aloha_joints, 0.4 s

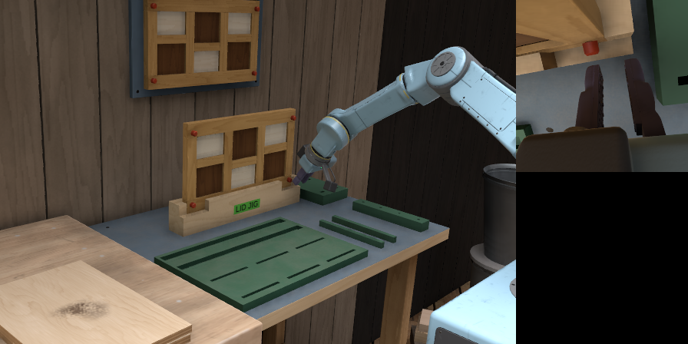R joints 33 67 35 70 -59 23 13, 791 -176 56, 59 0 -81, 1 -100 0, 19. Torso joints 586. Base. Camera -202 987 511, 67 -68 -28, -70 -71 5
[0.576, 1.164, 0.608, 1.224, -1.031, 0.401, 0.227, 0.26, 0.586, 0.000, 0.000, 0.000]

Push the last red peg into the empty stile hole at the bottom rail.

[0.634, 0.999, 0.602, 1.427, -1.074, 0.303, 0.379, 0.26, 0.588, 0.000, 0.000, 0.000]
